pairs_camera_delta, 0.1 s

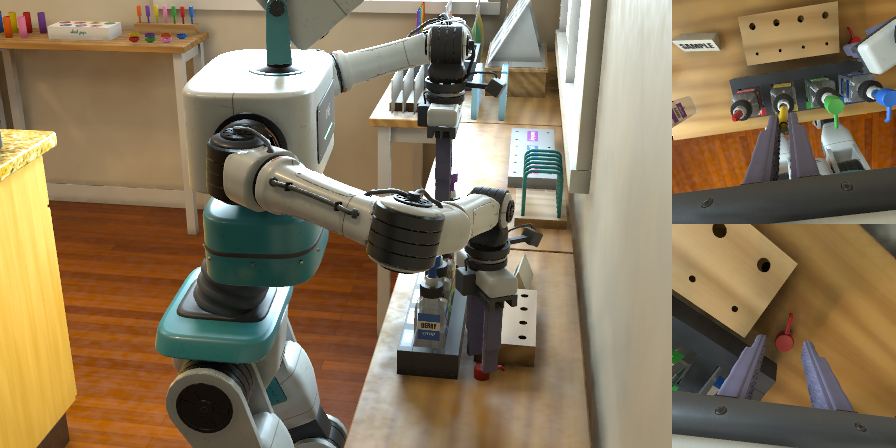R 237 214 1497, 2 92 38, 29 36 -89, 46. L 184 -53 1599, 2 92 38, -20 38 -90, 11. Base. Camera 815, -2 -92 -38

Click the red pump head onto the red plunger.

R: position x=+0 y=+3 z=+1 | L: position x=+0 y=+2 z=+1 grip=-4 | base forward=+0 left=+0 turn_left=+0.0
